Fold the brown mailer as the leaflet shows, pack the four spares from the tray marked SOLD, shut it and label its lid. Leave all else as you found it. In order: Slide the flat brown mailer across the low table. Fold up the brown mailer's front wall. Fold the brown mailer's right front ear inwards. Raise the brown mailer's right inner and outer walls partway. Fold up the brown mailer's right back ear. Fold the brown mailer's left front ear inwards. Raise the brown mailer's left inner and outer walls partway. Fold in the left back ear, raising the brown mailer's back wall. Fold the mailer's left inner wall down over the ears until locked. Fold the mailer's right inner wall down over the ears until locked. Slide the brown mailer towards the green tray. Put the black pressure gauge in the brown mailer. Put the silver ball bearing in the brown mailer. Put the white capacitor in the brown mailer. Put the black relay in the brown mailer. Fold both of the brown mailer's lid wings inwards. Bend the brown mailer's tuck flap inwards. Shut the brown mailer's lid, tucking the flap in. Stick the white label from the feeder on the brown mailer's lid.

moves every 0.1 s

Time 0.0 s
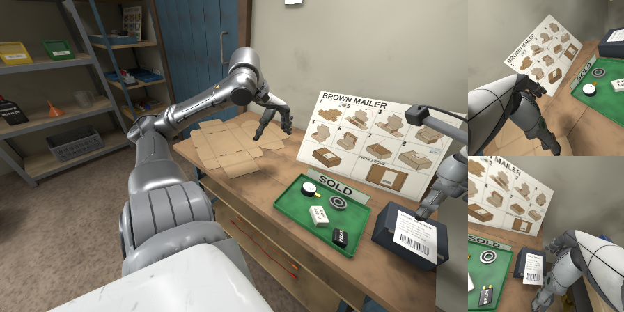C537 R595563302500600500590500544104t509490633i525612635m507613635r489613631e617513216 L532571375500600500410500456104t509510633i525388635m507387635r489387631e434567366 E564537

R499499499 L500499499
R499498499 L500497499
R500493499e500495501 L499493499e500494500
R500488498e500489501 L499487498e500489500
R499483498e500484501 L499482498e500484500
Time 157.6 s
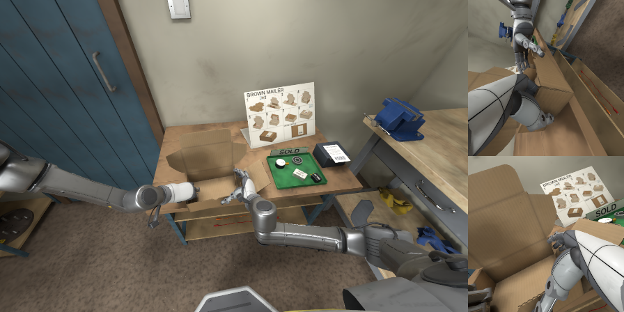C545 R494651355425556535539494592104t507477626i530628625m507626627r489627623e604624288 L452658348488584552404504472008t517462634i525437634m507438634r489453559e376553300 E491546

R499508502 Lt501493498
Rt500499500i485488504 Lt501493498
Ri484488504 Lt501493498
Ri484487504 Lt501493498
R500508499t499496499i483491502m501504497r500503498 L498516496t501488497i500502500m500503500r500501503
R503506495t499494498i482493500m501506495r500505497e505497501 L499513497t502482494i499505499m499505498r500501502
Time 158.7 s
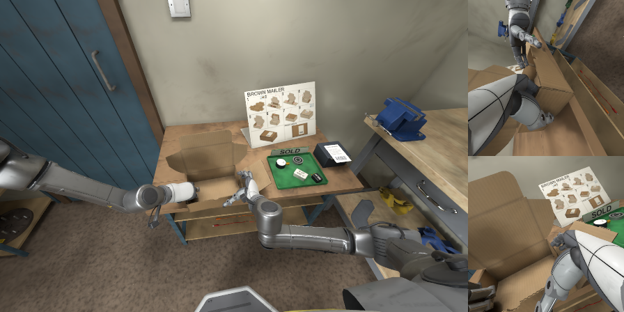C546 R497645350425557534539497592104t507474626i520627624m506633622r489628622e608621287 L452658347487585551404503471005t517461634i525440634m506439634r489453559e378552299 E491546

R508467502503493498500t501510504r500491506e518477514 Lt502481493m500505498
R512479504507489497500t501511505r500490507e525474509 Lt502481493
R514487506509486497500t501509505r500490506 Lt502481493
R514491505509485496500r500495503 Lt502481493
R515491505509485496500t500500499r500496502 Lt502481493
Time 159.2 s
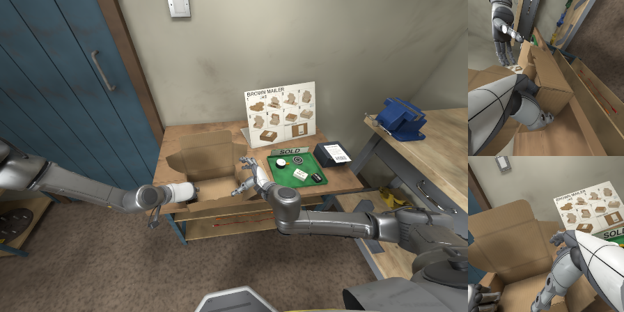C546 R503633352423558525519484597104t508487632i525632622m507634621r489615631e621607291 L452658347487585552404503471005t517461634i525440634m506439634r489453559e378552299 E491546

R516491506510485496500t500500499 Lt502481493
R516492506510485496500t500502501 Lt502481493
R516492506509485496500t500506502i500497501m500498500r500513492e517479496 Lt502481493
R515492505509485496500t499492497i500497502m500498502r500503498e514484494 Lt502481493
R515492505510485496500t499491495i500494504m500495504r500497501 Lt502481493
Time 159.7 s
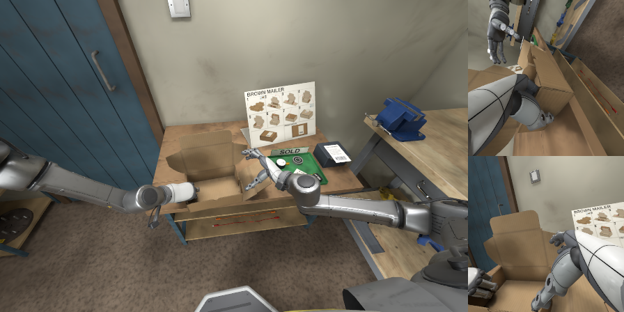C546 R511628355422561513489466593104t509489632i525630623m507632622r489621627e631595289 L452658347487585552404503471005t517461634i525440634m506439634r489453559e377552299 E491546

R515492505510485496500t499494497i500492506m500492506r500495503 Lt502481493
R515492505509486495500t500504501i500490507m500490507r500496502 Lt502481493
R514492505509486495500t501507503i500489507m500489507r500498501 Lt502481493
R514492505509485496500i500490506m500489507 Lt502481493
R515492505509485496500t500502501i500495503m500495503 Lt502481494
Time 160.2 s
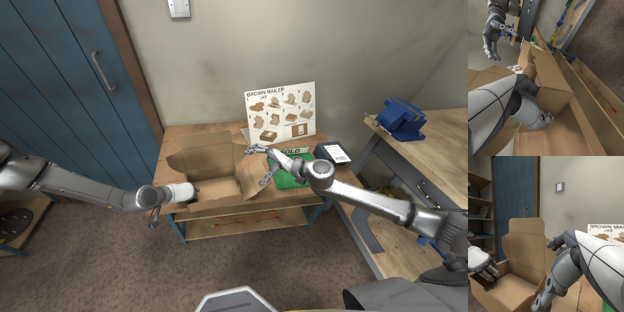C546 R520624357426567504461452578104t509488631i525616633m507618632r489613631e633599281 L452658347487585552404503471005t517461634i525440634m506439634r489453559e377552299 E491546

R515491505509485496500t500501501i500496502m500495503 Lt502481494
R514491505509485496500t500501501m500497502 Lt502481493
R510493504507489497500t500502501i500499500m499500500e495504505 Lt502481493
R504497502504495499500t500507501i500495501m500497500 Lt502481493
Rt500500501i500500501m500499500 Lt502481493
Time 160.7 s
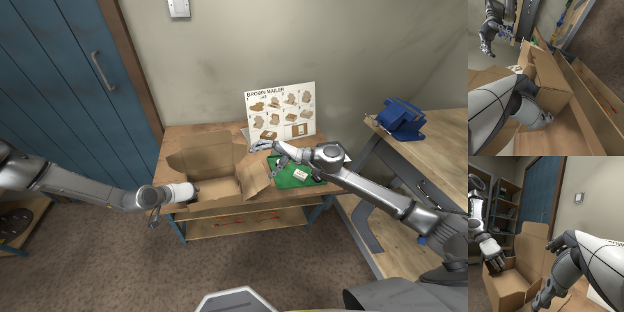C546 R526621360430571498442445560104t509491633i525611635m506614634r489613631e631601282 L452658347487585552404503471005t517461634i525440634m506439634r489453559e377552299 E491546

Rt500499500 Lt502481493
Lt502481493
Lt502481493
R500499499r499491501 Lt502481493
Rr499460495 Lt502481493
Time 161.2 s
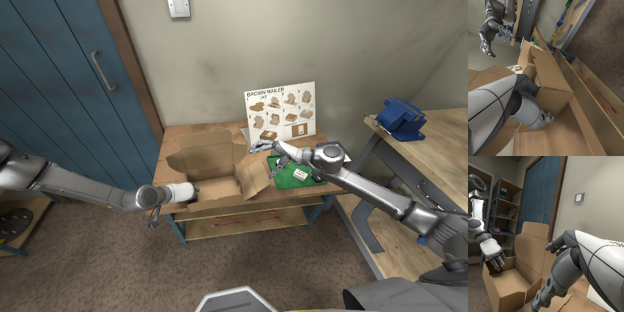C546 R526621360429571498443445560104t509490633i525610636m506613635r488607632e631601282 L452658347487585552404503471005t517461634i525440634m506439634r489453559e377552299 E491546

Ri501502499r499438471 Lt502481493
Rr501444447 Lt502481493
Rr500471451 Lt502481493
Rr500493472 Lt502481493
Rr501501489 Lt502481493
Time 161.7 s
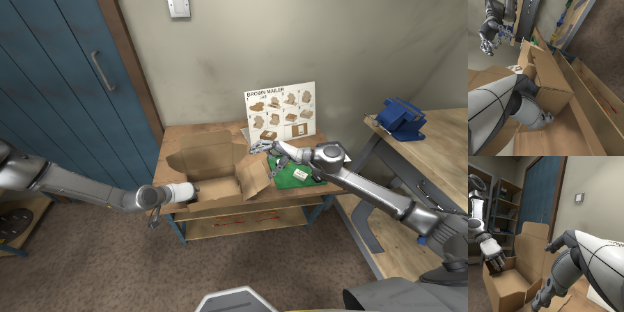C546 R526621360429571498443445561104t509490633i525608636m506613635r488543576e631601282 L452658347487585552404503471005t517461634i525440634m506439634r489453559e377552299 E491546

Rr501501495 Lt502481493
R501502501501499499500t501506501i500501499m500496500 Lt502481493
R505505502504497499500t501509501i500498499m500492500r500500498 Lt502481493
R509506503506496499500t502511500i500495499m500489500 Lt502481493
R510507504506495500500t502511500i500494499m500489501 Lt502481493
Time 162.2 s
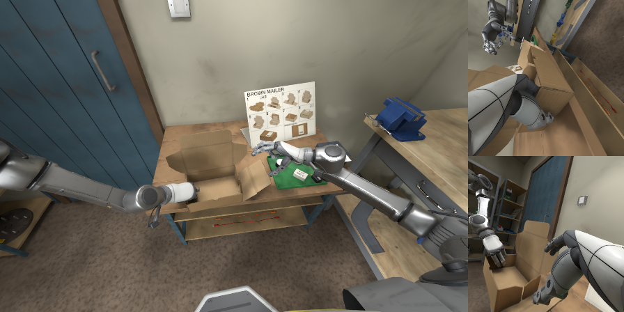C546 R529623361430572499439442554086t510501634i525603636m506603635r489544571e630603281 L452658347487585552404503471005t517461634i525440634m506439634r489453559e377552299 E491546

R509508504506495500500t502510500i500493499m500489500 Lt502481493
R509508504506496499500t502510500i500492500m500489500 Lt502481493
R509507504506496499500t502510500i500490500m500489500 Lt502481493
R509507504506495499500t502511500i500490500m500489500 Lt502481493
R509507504506495499500t502510500i500489500m500489500 Lt502481493
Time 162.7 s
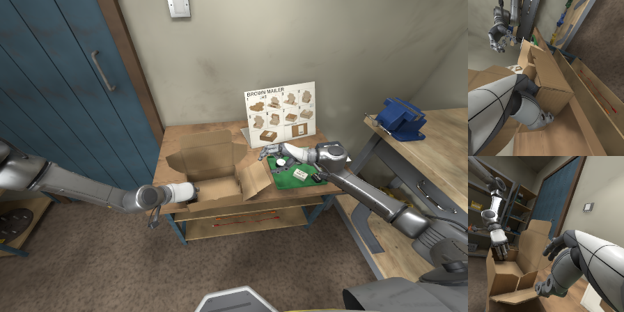C546 R534628363431572501434437541054t513517634i525589636m506586635r489544571e627607280 L452658347487585552404503471005t517461634i525440634m506439634r489453559e377552299 E491546

R509507504506495499500t501509500i500489500m500489500 Lt502481493
R509508503506495499500t501509500i500489500m500493500 Lt502481493
R509508504506496500500t500503500i500495500m500495500 Lt502481493
R509507504506496500500t500502500i500495500m500496500 Lt502481493
R509507504506495499500t500499500i500499500m501500500 Lt502481493
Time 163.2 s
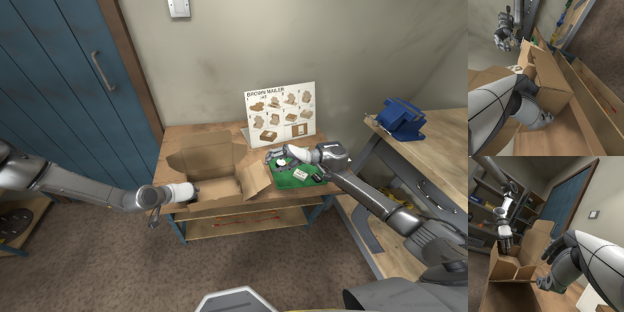C546 R540632366431572504431433528035t514525634i525577636m506575635r489544571e624610282 L452658347487585552404503471005t517461634i525440634m506439634r489453559e377552299 E491546

R508508503506495499500t500504499i500496499m500498499 Lt502481493
R508508503506495499500t500500501i500498500m500499500 Lt502481493
R508507504506496499500t500499500i500499500m500499500 Lt502481493
R508508504506496499500t500506499i500497499m500497499r500500499 Lt502481493
R506510502505496499500t500502500i501500500m501500500r501500500 Lt502481493
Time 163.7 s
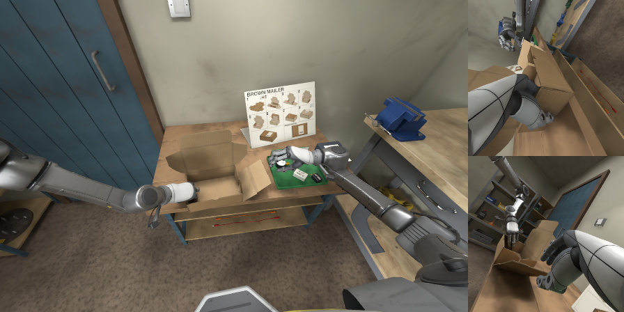C546 R544637368431572506429431514029t515528634i525573635m507573635r489544571e622611284 L452658347487585552404503471005t517461634i525440634m506439634r489453559e377552299 E491546

R504511502504496499500m500500501 Lt502481493
R501514501503497499500m500501501r500500501 Lt502481493
R499518500502499499500 Lt502481493
R497520499 Lt502481493
R496520499 Lt502481493
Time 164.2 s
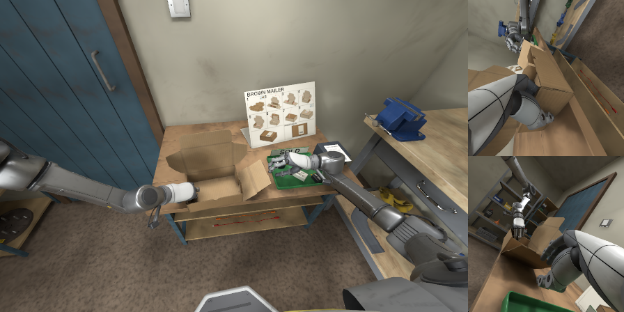C546 R544645369432573507428431509030t515527634i526574635m507574635r489544571e618613286 L452658347487585552404503471005t517461634i525440634m506439634r489453559e377552299 E491546

R497515499 Lt502481493
R499507500 Lt502481493
Lt502481493
Lt502481493
Lt502481493
Lt502481493
Lt502481493
R500499499 Lt502481493
Lt502481493
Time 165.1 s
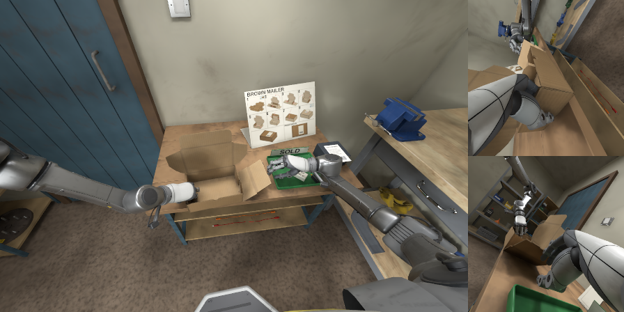C546 R544649369432573507428432509030t515527634i526574635m507574635r489544572e616615286 L452658347487585552404503471005t517461634i525440634m506439634r489453559e377552299 E491546

Lt502481493
Lt502481493
Lt502481493
Lt502481493
R495500499 Lt502481493
R489498498t500499500i500501500m500501500 Lt502481493
R485490496500499498500m500502500 Lt502481493
R483481495500499495500 Lt502481493
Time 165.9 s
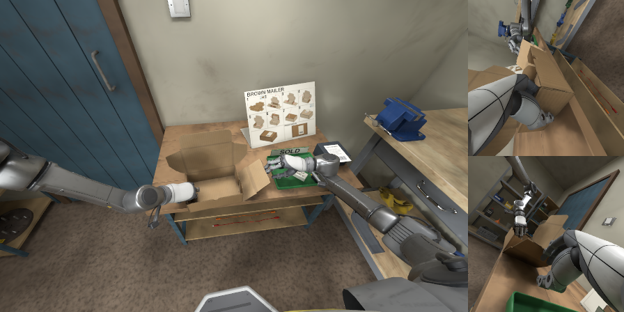C546 R540648368433574506427433508032t515527634i526575635m507575635r489544572e616615286 L452658347487585552404503471005t517461634i525440634m506439634r489453559e377552299 E491546

R482476496502497490500t500499500m500501500e509485510 Lt502481493
R481475496503495487500 Lt502481493
R478476497503494486500 Lt502481493
R476479496503494485500 Lt502481493
R475481495504495484500 Lt502481493
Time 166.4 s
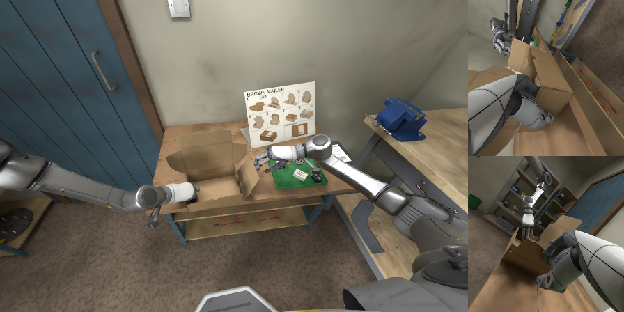C546 R529636366452588506412452499033t515526634i526575635m507575635r489544572e621602296 L452658347487585552404503471005t517461634i525440634m506439634r489453559e377552299 E491546

R474483494505495485500 Lt502481493
R473486494505495486500 Lt502481493
R471489494505495487500 Lt502481493
R468494494503493491500 Lt502481493
R467501494501492498500 Lt502481493
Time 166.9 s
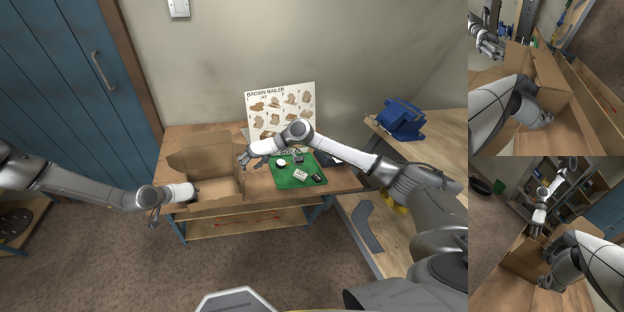C546 R515630363475596510404476486033t515526634i526575635m507575635r489544572e617589311 L452658347487585552404503471005t517460634i525440634m506439634r489453559e378552299 E491546

R471512492499494507500 Lt502481493
R478521490498496515500 Lt502481493
R488525491497497518500m500501500 Lt502481493
R496527494497498518500t500502500i500500501m500498500 Lt502481493
R504525496499498517500t500504499i500499500m500498499r500500499 Lt502481493
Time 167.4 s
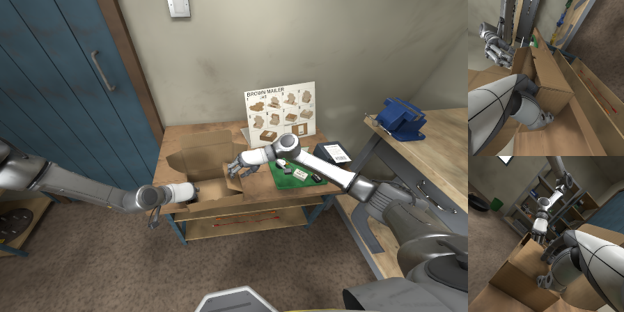C546 R504640359452587503414453480032t515526634i526575635m507575635r489544572e608607305 L452658346487585552404503471005t517460634i525440634m506439634r489453559e377552299 E491546

R508521498501498515500t501511498i499495499m500495499r500500498 Lt502481493
R505517498505500506500t502518495i499490497m500492497r500500497 Lt502481493
R500514498509502496500t500510498i499493499m500496499r500500497 Lt502481493
R497513497511503490500t499501500i500496499m500501500r500500497 Lt502481493
R495514495512503489500t498497501m500503501e505498498 Lt502481493
